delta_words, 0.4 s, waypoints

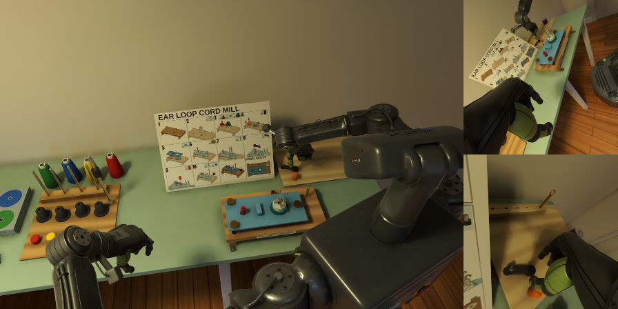R 219 950 897, 0 100 -1, 73 0 68, 22, tips 15 21 124, 15 72 125, 6 44 74, -10 40 66, -21 39 60. L -254 774 404, 1 100 -1, -61 0 -80, 25, tips 15 -19 125, 15 -74 125, 7 -44 74, -10 -40 66, -21 -39 60. Base. Camera 1770, -2 71 70, 100 3 0

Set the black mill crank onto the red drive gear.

R down 7 near 1 tipaway 0t500500500i500500500m500500500r500500500l500500500 L right 0 close 1t500500500m500500500r500500499l499500500 B500500500
